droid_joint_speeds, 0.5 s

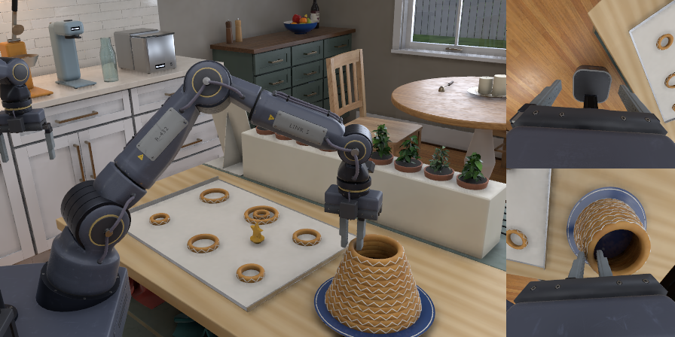R joints 58 31 -49 70 29 68 -75, 80 -724 156, 0 0 -100, -50 -87 0, 22. L joints -34 28 -6 88 -15 74 34, 443 49 275, 0 0 -100, 0 -100 0, 110. Torso joints 504. Base. Camera -877 -462 728, 93 -5 -37, -8 -100 -4

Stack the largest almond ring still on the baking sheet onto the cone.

[-0.30, -0.12, -0.07, 0.03, -0.15, 0.07, 0.34, 0.84, 0.00, 0.00, 0.00, 0.00, 0.00, 0.00, 0.00, 0.00, 0.000, 0.000, 0.000, 0.000]
